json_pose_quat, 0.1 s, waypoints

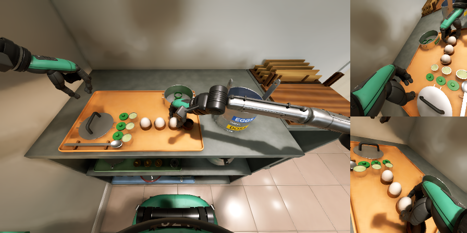R 448 0 841, -9 23 -97, 84 55 5, 21, tips 15 22 124, 15 72 125, 6 44 67, -9 40 60, -22 41 54. L 472 322 978, 0 1 -100, -82 57 0, 22, tips 14 -29 125, 24 -65 125, 7 -66 125, -10 -40 66, -22 -39 59. Base. Head 0 42. Camera 158 0 1243, 62 0 -79, 0 -100 0
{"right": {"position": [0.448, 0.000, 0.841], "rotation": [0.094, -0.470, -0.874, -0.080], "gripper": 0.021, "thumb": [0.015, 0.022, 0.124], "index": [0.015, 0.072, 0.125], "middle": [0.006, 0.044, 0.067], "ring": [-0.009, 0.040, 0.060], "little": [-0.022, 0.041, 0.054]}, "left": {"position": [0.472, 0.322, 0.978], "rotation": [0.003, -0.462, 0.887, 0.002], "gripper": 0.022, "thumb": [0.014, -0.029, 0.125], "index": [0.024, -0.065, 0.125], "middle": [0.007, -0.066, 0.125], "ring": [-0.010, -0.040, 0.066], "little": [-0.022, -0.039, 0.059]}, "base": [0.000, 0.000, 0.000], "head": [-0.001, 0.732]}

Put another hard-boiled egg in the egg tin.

{"right": {"position": [0.449, 0.000, 0.890], "gripper": 0.007, "thumb": [0.015, 0.029, 0.123], "index": [0.015, 0.065, 0.124], "ring": [-0.009, 0.040, 0.059], "little": [-0.021, 0.041, 0.054]}, "left": {"thumb": [0.015, -0.028, 0.125], "little": [-0.021, -0.039, 0.059]}, "base": [-0.001, 0.000, 0.000], "head": [-0.010, 0.726]}
